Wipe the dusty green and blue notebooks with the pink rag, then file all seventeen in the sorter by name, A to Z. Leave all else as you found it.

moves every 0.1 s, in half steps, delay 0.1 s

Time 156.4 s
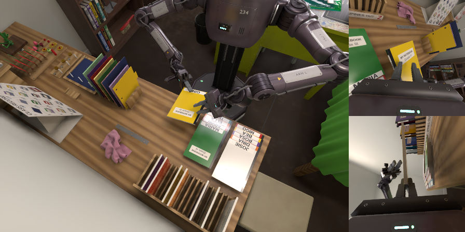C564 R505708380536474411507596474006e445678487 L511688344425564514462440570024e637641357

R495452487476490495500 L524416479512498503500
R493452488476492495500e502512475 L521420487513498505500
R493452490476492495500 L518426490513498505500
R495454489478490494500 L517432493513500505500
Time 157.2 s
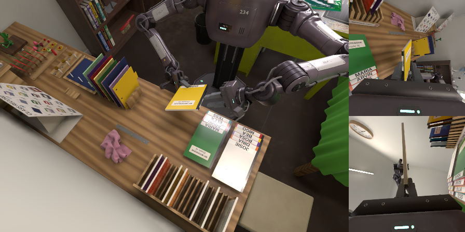C564 R502692375544448427517585450006e446681481 L518660338421556524464426557024e640635359

hold
hold
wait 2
L501500502
L500500504
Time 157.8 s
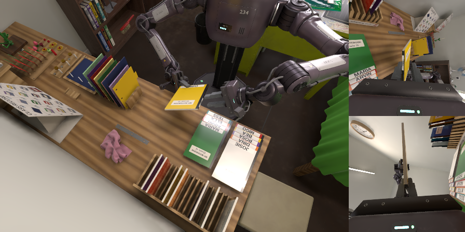C564 R502692374544447427518584450006e446682481 L518660338421556524464426557024e640635359

hold
hold
hold
L497506499503504507500
L492514497508506514500
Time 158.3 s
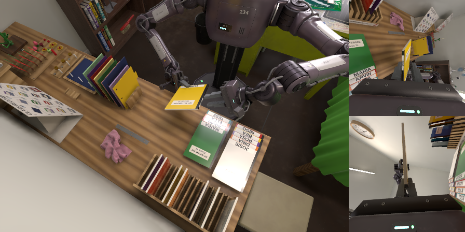C564 R502692375544447427518584450006e446682481 L518660338420555524465425557024e640636359

R503498501 L487524495512508519500
L481528497514510522500
L472530505510508518500
L464524513504504509476
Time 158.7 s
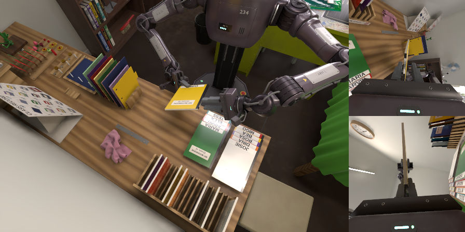C564 R502692374544447427518585450006e446682481 L514666337416541534480416551024e637644358

L468514516
L478510514e482502494
L488504507e489494494
Le493496499
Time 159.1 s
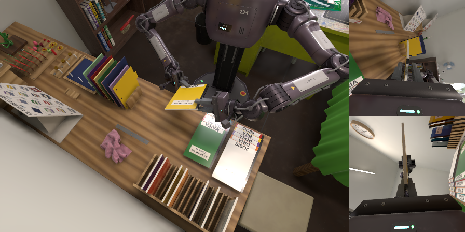C564 R502692375544447427518584450006e446681481 L508670340415539536482415550013e634645357

L503498501
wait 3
R501498502500500500513
hold
hold
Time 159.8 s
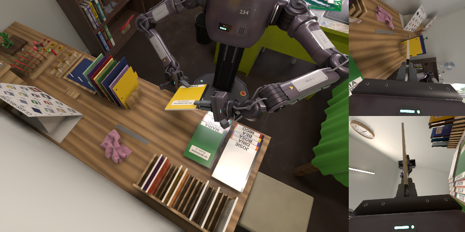C564 R502692375544447427518585450006e446681481 L508670340415539536482415550006e634645357

hold
hold
hold
R505504511 L506492493498498501500
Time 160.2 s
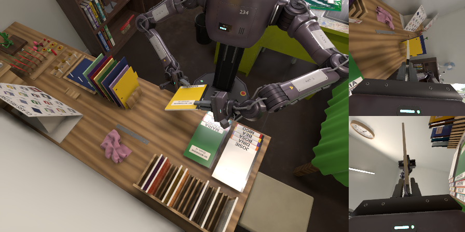C564 R502692375544447427518585450019e446681481 L508670340415539535482416551006e634645357

R512512528 L515484479496496500500
R522524543503500501500 L520484470488490498500
R534538549505502502500 L518492471479482496500
R545548535512506503500 L514496472474478496500
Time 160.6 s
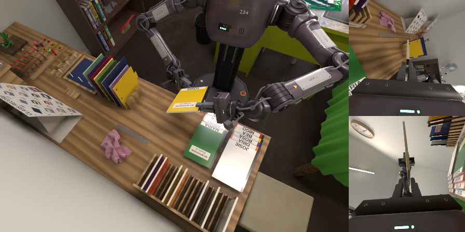C564 R505696381544449426517585451019e447682484 L510668334414542527478420555006e638643358

R556552509521510504500 L512498473474478496500
R562554487527512506500 L514498472474478496500
R564554477529512507500 L514498472474478496500
R564556477532512508500 L514496472472478497500
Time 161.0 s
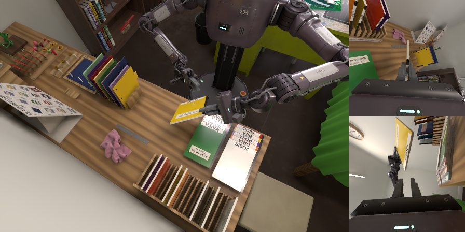C564 R518708382539463416511593465019e450687483 L513668328413549503465434566006e643641360

R563556480531512506500e524534475 L515494474472478497500
R563558480531514506500 L515494474474478496500
R560556479532514508500 L512496473474478496500
R554550484527510508500 L514498472472478495500
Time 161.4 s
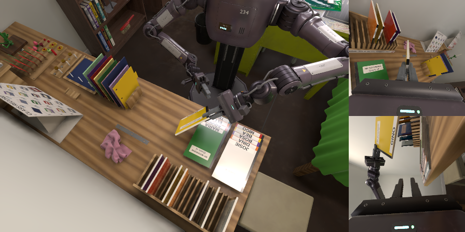C564 R532721376531486406504599487019e457696478 L516667321416550477451449571006e645640361

R541536489519508505500 L515496474472478495500
R524522494512506502500 L515494474474478496500
R510508498 L515492474474478496500
R501500502503500501500 L513492475472478497500
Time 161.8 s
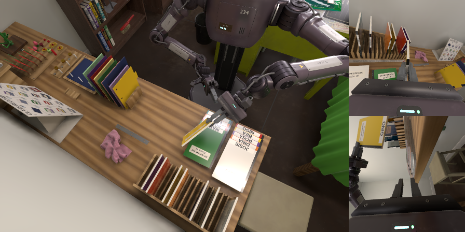C564 R539728374526499403500600499019e462701476 L519667315424546453437467570006e646639361

R499498503 L514492477472478497500
L516494476472478495500
L518492475472478495500
L516492476472478497500
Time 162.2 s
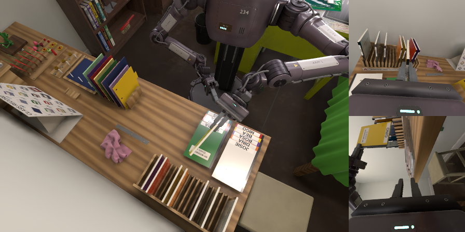C564 R539728374526500404500600500019e462701476 L523666308436536432424484563006e644640361

L516492476472478497500e485498491
L516492480477480497500
L512492486481484497500
L508494492488490498500
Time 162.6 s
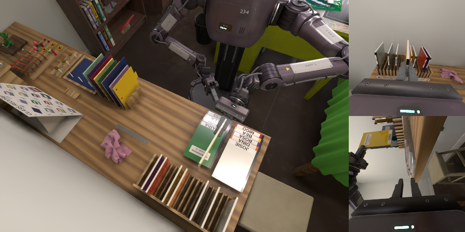C564 R539728374526500404500600500019e462700476 L526664304447525419416496553006e642639360

hold
hold
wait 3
R498500501
L500496504
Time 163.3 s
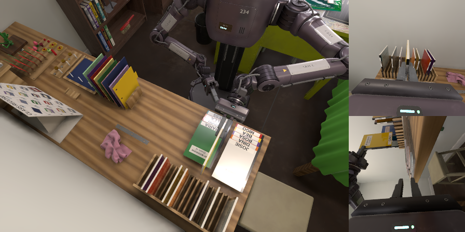C564 R539728374526500404500600500019e462700476 L527664302451521415413499550006e641639359

hold
hold
hold
L488498483498500501500
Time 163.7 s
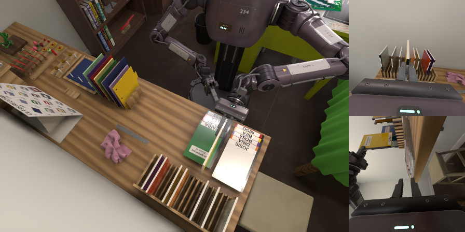C564 R539728374526500404500600500019e462700476 L527664302451521415413499550006e641639359

L474500459
L457502436
L447504421497500499500
L443506418
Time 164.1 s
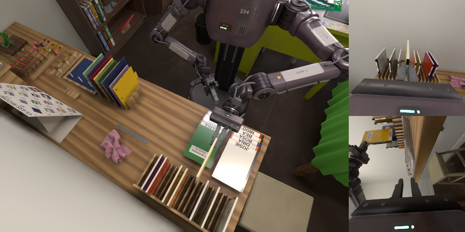C564 R539728373526500404500600500019e462700476 L518665289451521415413500550006e631640356

L447508422
R502498504 L457518434
L466530445497500503500
L474540455
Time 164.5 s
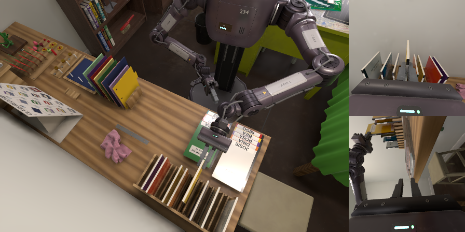C564 R539728374526500404500600500019e462700476 L507669273451519415413500550006e617642354

L480546463
L489550479
L496556495e475520502
L500554500
